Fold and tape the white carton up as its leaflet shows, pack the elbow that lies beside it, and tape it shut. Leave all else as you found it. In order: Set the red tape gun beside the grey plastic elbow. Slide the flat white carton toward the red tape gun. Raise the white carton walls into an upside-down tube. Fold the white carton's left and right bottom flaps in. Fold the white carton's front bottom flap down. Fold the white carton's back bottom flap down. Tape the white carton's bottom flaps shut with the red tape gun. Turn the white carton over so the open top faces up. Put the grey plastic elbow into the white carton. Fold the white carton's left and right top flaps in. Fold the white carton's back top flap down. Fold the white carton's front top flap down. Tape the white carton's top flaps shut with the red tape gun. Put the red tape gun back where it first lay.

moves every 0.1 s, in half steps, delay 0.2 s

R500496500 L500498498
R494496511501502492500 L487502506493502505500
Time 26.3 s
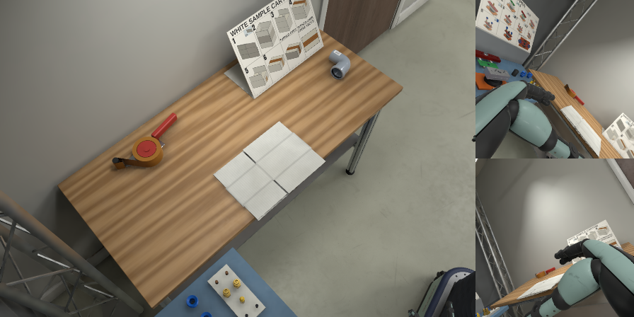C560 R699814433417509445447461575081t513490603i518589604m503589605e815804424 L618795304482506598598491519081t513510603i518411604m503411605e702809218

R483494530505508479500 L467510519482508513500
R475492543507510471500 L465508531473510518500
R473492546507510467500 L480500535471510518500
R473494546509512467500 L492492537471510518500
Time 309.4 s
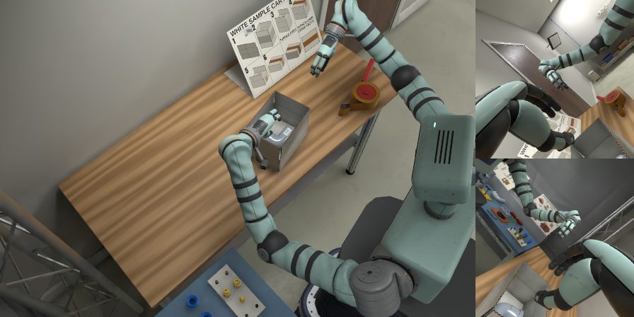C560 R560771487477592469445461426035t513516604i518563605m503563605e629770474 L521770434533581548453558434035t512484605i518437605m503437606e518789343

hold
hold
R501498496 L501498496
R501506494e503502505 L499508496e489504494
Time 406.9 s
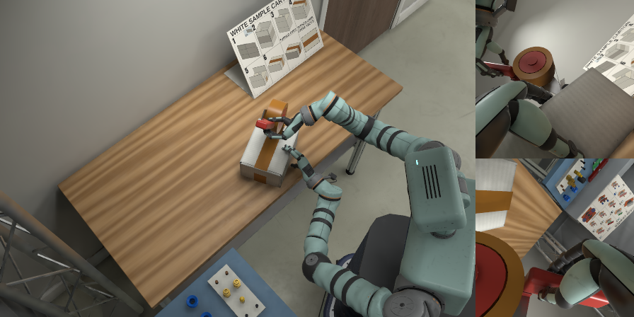C560 R517783441413526543465529411018t510520605i518547605m501553606e605818461 L538838445439545565531589467078t513506605i518415605m503415605e552822339

R482504449502500498500
R481502451
R483502451502498500500
R484504449502498498500i499483491m503485492e470502471
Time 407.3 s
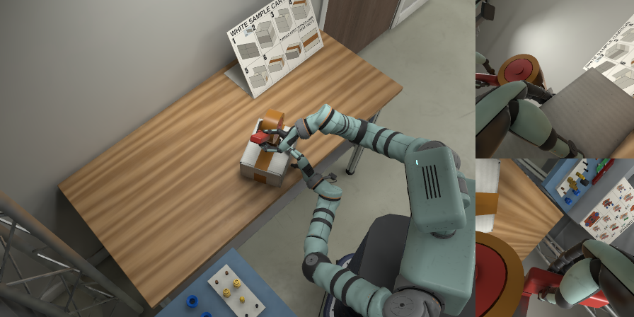C560 R513784430414526544465534413018t510520605i518547605m501553606e598817456 L538838445439545565531589467078t513506605i518415605m503415605e552822339

R482502449502500498500
R481502451
R483502453500500500500i499482491m500483491
R485502455502500500500
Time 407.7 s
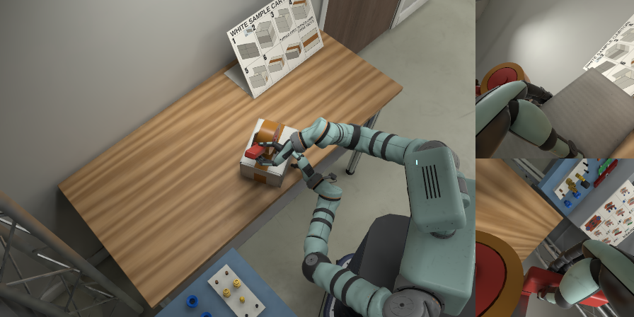C560 R509785419414525545466537414018t512520605i518548605m504553606e591816451 L538838445439545565531589467078t513506605i518415605m503415605e552822339

R483504455502500500500
R483504453500498500500i502484493m503485493 Lm500511501
R483504455500498498500i502485494m504486493e477502466 Li500512501
R483504455i499482492m503484492
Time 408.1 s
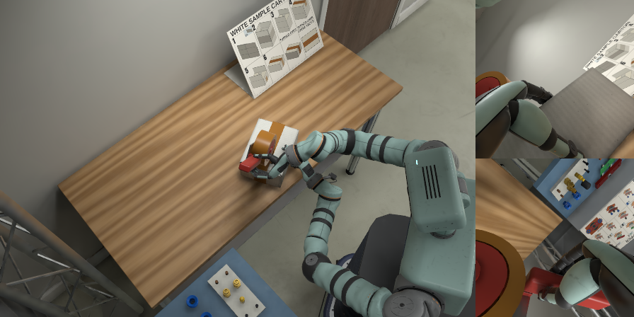C560 R505786409415524546466541415018t510520605i515548605m500553606e586814445 L538838445439545565531589467078t513506605i518415605m503415605e552822339

R484502457500500500500i496480489m501482491
R492500474i498480490m500481490 Li500512502
R497500491
hold
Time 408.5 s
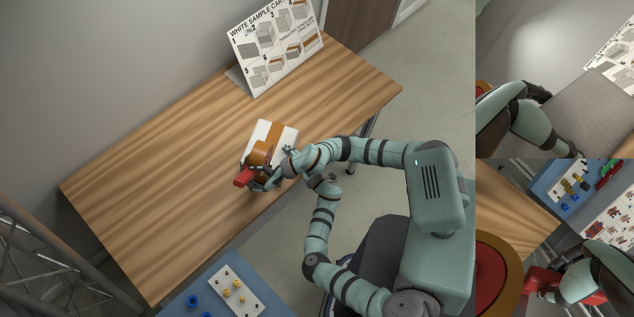C560 R502787400415525547467544416018t513521605i519548605m505554606e580813438 L538838445439545565531589467078t513506605i518416605m503415605e552822339

Ri499482491m503484492 Lm500511500
R500502500498500500500t517537482i500483492m504485493
R499504492510500498500t503532486i499480491m502494498 Li500512503
R498510486524500492500t484517495i500480491m500501502
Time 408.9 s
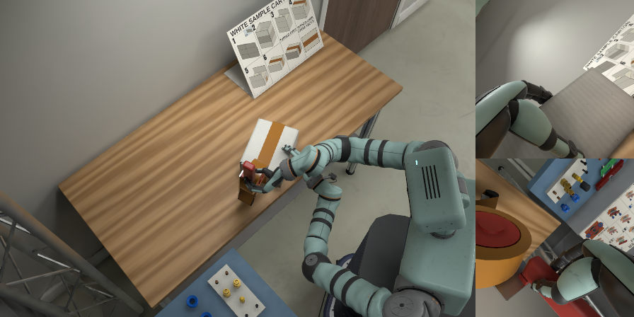C560 R501788400415525546467543416007t533528602i518551606m503543601e580813438 L538838445439545565531589467078t513506605i518415605m503415605e552822339

R497516483530500488500t480518494i502479491m500500501
R495518483530500487500i502479492
R493518481530500487500i502479492m500499500 Li499512502
R495518481530500488500
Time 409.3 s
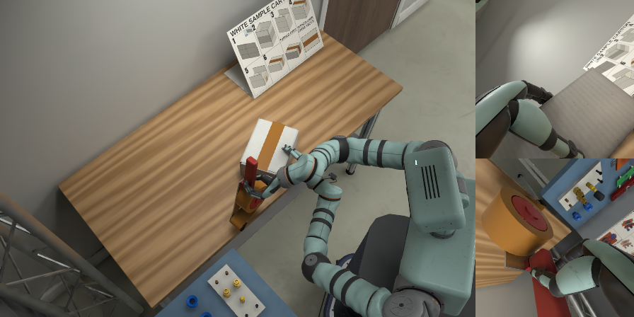C560 R500792397417522551470559425001t535532601i515551605m504541601e578811436 L538838445439545565531589467078t513506605i518415606m503415605e551822339

R495518481530500488500t486520492
R495518483530500487500i503479491
R497520483530500487500
R496520485528500488500
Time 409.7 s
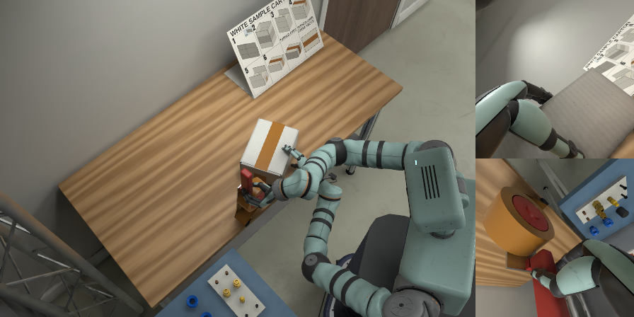C560 R499796393418517555476578442001t534533601i513551606m503541602e574807431 L538838445439545565531589467078t513506605i518415606m503415605e552822339

R496522487528500488500t486520492
R496522487528500488500
R496524487528500486500i500480492m501500500 Li500512501
R496522487528500488500e490488476
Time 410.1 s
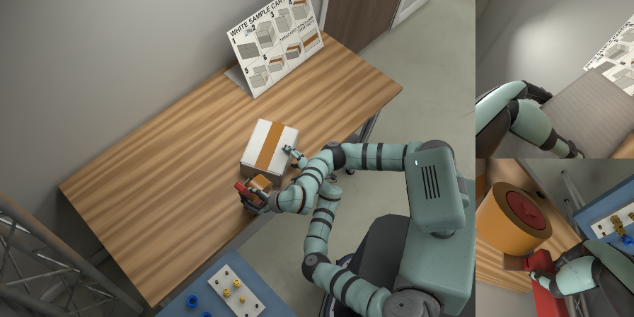C560 R497801390420511559483590460004t535530601i517551606m503541602e571805426 L538838445439545565531589467078t513506605i518416606m503415605e552822339

R496524487528500488500t489522491i501481492e489478482
R498526488528500488500e489482480
R498522490528500488500t491522491m500496498
R497522491530500488500
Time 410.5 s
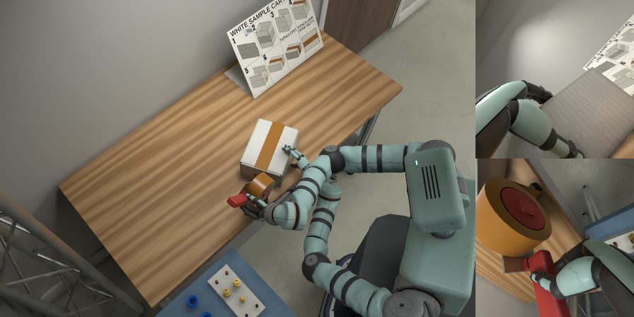C560 R496807387421505561492598482006t534530602i517551606m504544603e569802421 L538838445439545565531589467078t513506605i518416605m504415605e552822339

R499522492530500487500i497478491 Li499512502m500511501
R500524490530500487500t488522492m500499500
R499524494530500487500
R501520496528500488500 Li500512503
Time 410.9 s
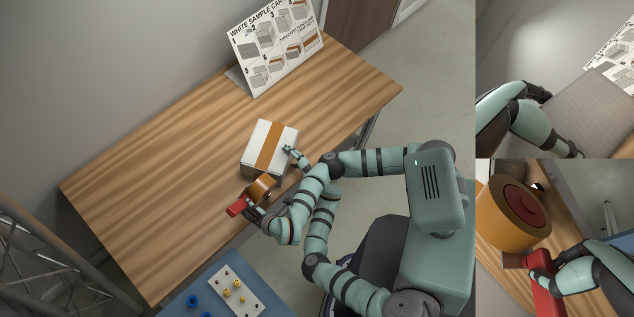C560 R495812385421499561502600504004t537530601i519551606m504541602e568801415 L538838445439545565531589467078t513506605i518416605m503415605e552822339

R502510498517500493500t489521492i498480491m500499499
hold
hold
Ri496480490
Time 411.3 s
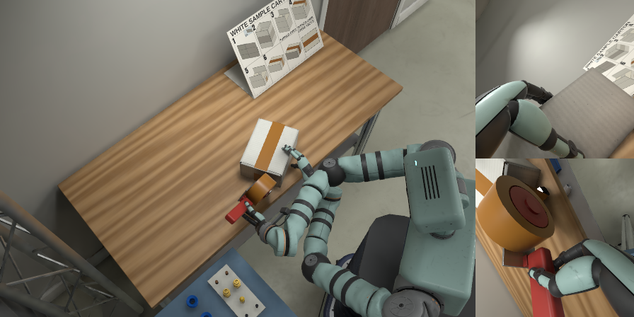C560 R495816384421494561508598521003t539530600i520550606m504541602e568802409 L538838444439545565531589467078t513506605i518415606m504415605e552822339

R502496500502500498500 Li499512502
R502496500496500501500
R502496502485500506500t488521493i498482492
R503496505476500510500
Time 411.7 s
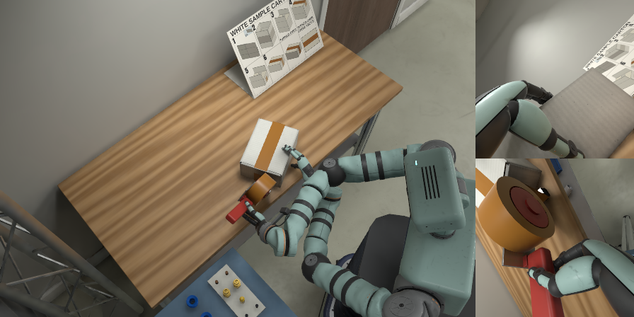C560 R495816384421494561508598521002t538530600i518549605m504540601e568802409 L538838445439545565531589467078t513506605i518416606m503415605e552822339

R503496505474500512500
R503496505472500510500t488522493i494478490
R503494505472500510500 Li500512501
R504494503474500510500 Lm500510500
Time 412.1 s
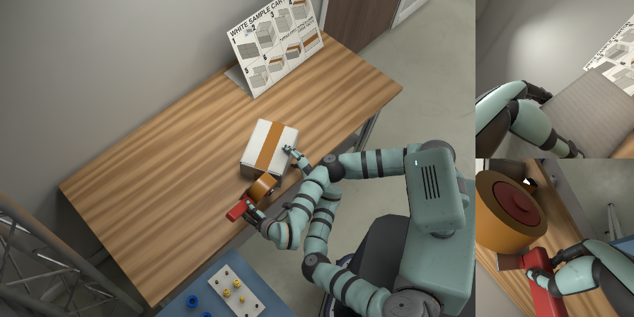C560 R495816385421499561501600503005t540527601i524549606m504540601e568802413 L538838445439545565531589467078t513506605i518416606m503415605e552822339

R503496505474500510500t492525490i498481492
R504496503472500512500 Li499511502
R503496505472500512500t494526489i500483493m500494497
R503496505472500512500i503486495m500492496
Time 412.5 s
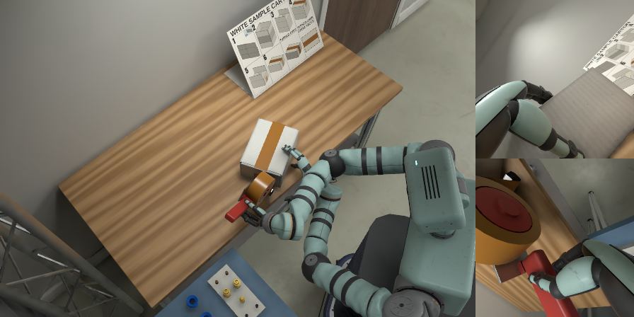C560 R496816386421506561493598483008t533527603i515550606m504545604e569804419 L538838445439545565531589467078t513506605i518416605m503415605e552822339

R501496504472500512500
R501496504472500512500
R503496505472500512500i500482493m501489495
R504496503472500514500
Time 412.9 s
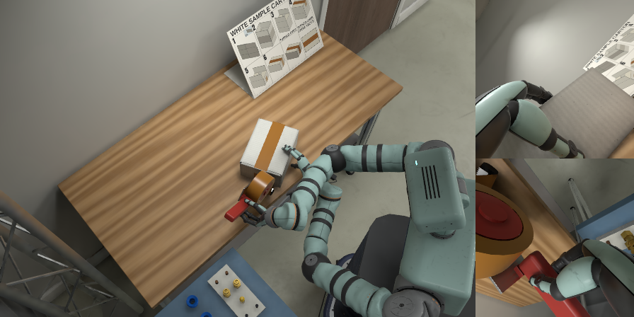C560 R496815387420511559486592463012t530525603i517551607m503549605e571806424 L538838445439545565531589467078t513506605i517415605m503415605e552822339

R503496505472500514500
R501496504478500511500
R502498502
R502498500496500501500t501530487i500483493m502485493 Li500512503
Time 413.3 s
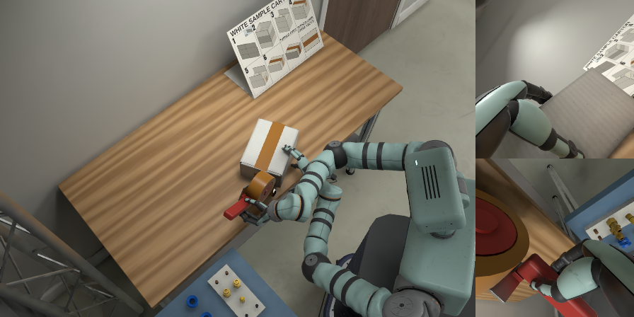C560 R496815387419516556479581446016t526523604i516551606m502551606e574809429 L538838445439545565531589467078t513506605i517415605m503415605e552822339

hold
hold
R495488503485500506500 Li500512502
R493478507474500510500
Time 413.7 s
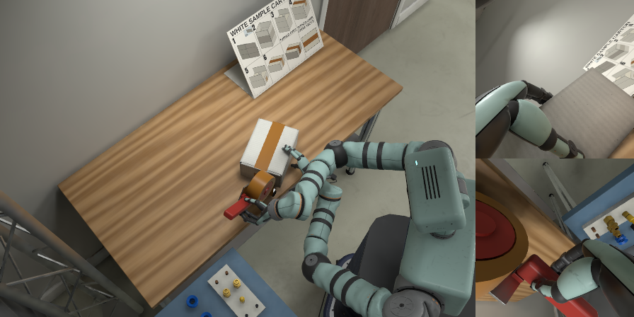C560 R497815388419517556478580444016t525523604i516551606m503551606e575809430 L538838445439545565531589467078t513506605i518415606m503415605e552822339

R493472509472500514500
R493472509470500513500i501484494
R493474507470500512500
R493474509472500512500 Lm501511501
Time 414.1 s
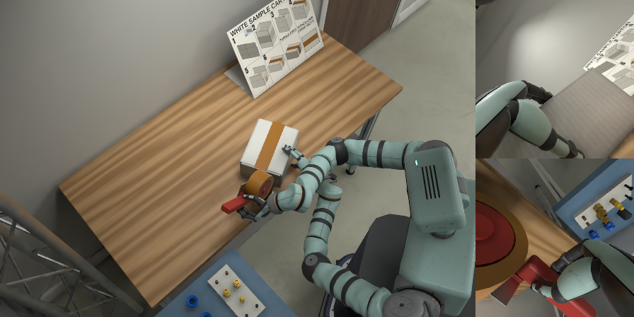C560 R495811389418520553473568432017t525522605i516551606m503552606e576810433 L538838445439545565531589467078t513506605i518415606m503415605e552822339

R492474511472500514500i498483493m500484492
R494476513472500514500
R494476513474500512500m501489494 Li500512501m500511500
R494472513476500512500t492519493m501499500
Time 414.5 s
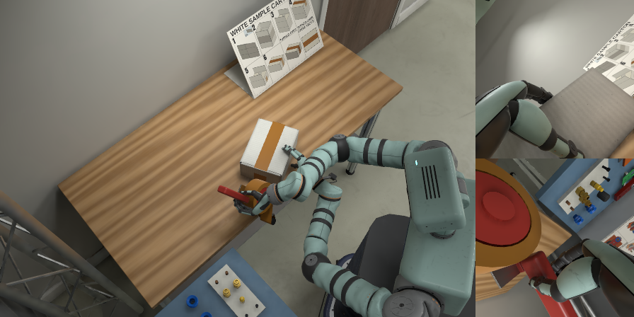C560 R493806391416524548468550419008t532527603i516551606m502545604e578811437 L538838445439545565531589467078t513506605i518415606m504415605e552822339

R496474514474500510500t479514496i503480492m501501502
R496470516474500510500
R500458516478500511500t481517494m500497498
R503442517480500509500
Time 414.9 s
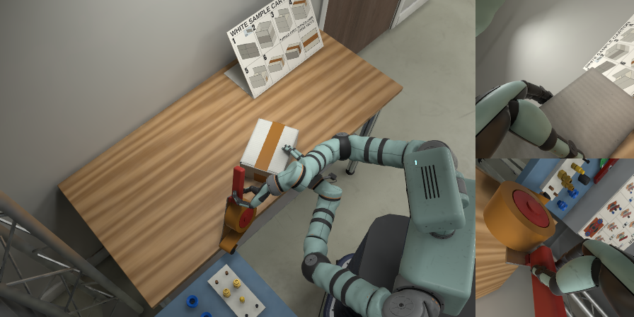C560 R491801394414527543465530411000t537534600i516551606m504541602e581813440 L538838445439545565531589467078t513506605i518416605m504416605e551822339

R507432517480500509500t484523491i499479491 Li499512502
R509428520481500507500
R509426520487500504500t487525491i500481492 Li499511503
R509424520 Lm500510501
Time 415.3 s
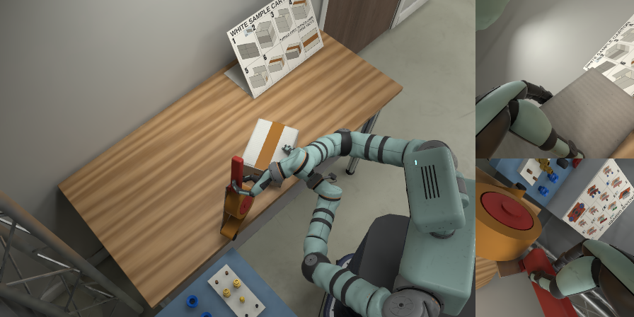C560 R492789398412527539463514408005t534529602i516550606m503543603e582811443 L538838445439545565531589467078t513506605i518416605m504416605e552822339

R510424524498500502500
R510422524498500502500t486527490i494479491m501496498
R510422524496500501500t489530488i492479490m501494497 Li500512502
R511426522
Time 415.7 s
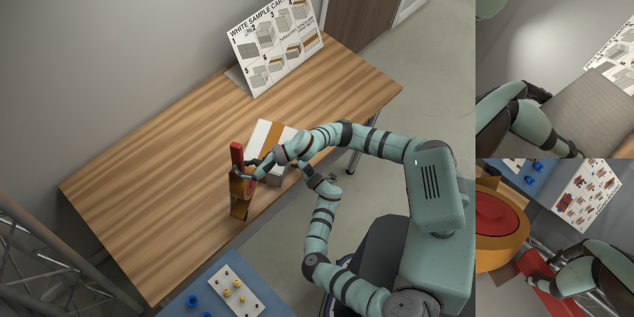C560 R494773403412527538463509407011t534523604i524549606m503544603e581803446 L538838445439545565531589467078t513506605i517415606m503415605e552822339

R506454513t491527489i499482492
R504484503
Rt490523491i502484494
hold
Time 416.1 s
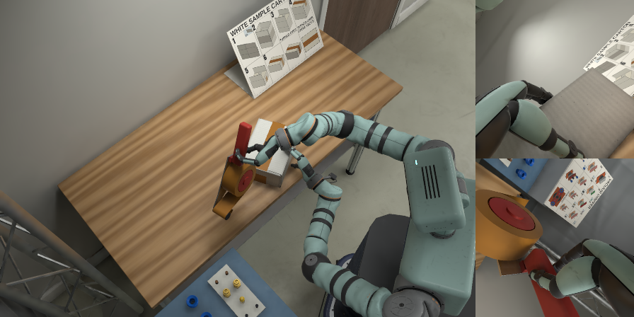C560 R495761406411528537463508407002t535530601i513549606m503542602e579793449 L538838445439545565531589467078t513506605i518415606m503415605e552822339

Li500512501
R502496500498500502500i502481493
R506494513504496501500 Lm500511500
R516492539514488498500t489521492i499479491
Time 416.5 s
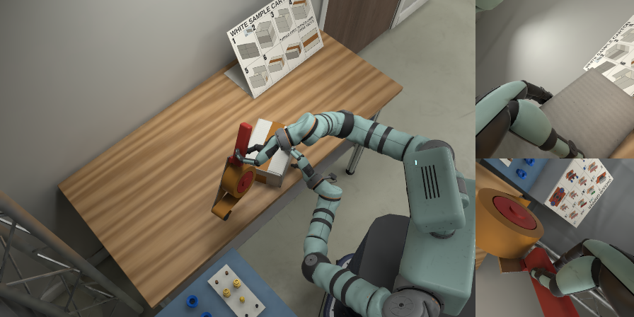C560 R495761406411528537463507407002t536532601i516551607m503542602e579793449 L538838445439545565531589467078t513506605i518416605m503415605e552822339

R523490558521482495500i496476489
R524488565521482493500 Lm500510500
R522490564523482493500t489524491i497479490 Li500511502
R523490562523480495500i501483493e528490529
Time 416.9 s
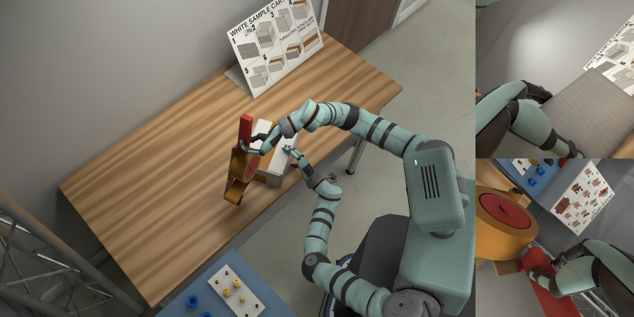C560 R498760416409525532473519406003t537530601i517550606m503541602e584791455 L538838445439545565531589467078t513506605i518416605m503416605e552822339

R523490560523480495500 Li500511503
R523490562523482493500
R523488562523482493500i500480492
R521488560523482493500
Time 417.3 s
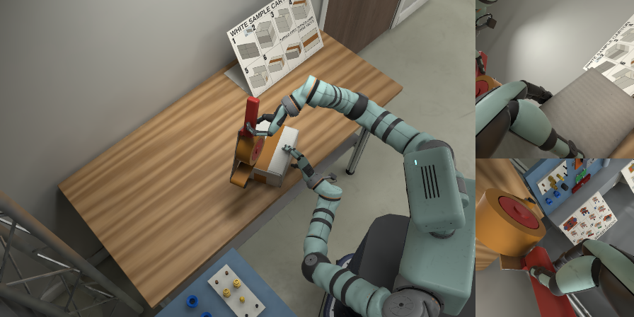C560 R503759430405524522488537408000t538533600i517550606m503540601e591788463 L538838445439545565531589467078t513506605i518415605m503415605e551822339

R523490560519486495500
R529494563511494496500i503485494 Li500512502
R531498563507500497500 Lm501511501
R533498562507500497500
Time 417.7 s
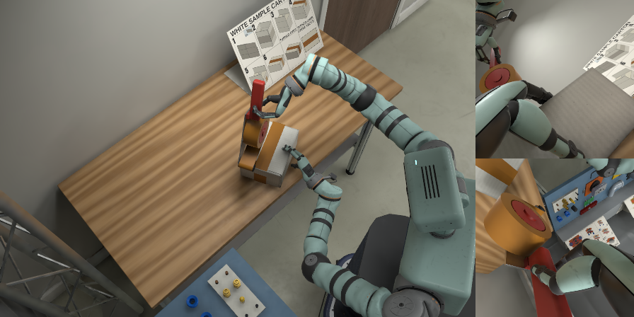C560 R508757443404525514500551414000t538535599i513549606m504539601e597783468 L538838445439545565531589467078t513506605i518415606m503415605e551822339

R531500563509500497500
R531498563507502497500
R531498561507502497500
R533498562507500497500
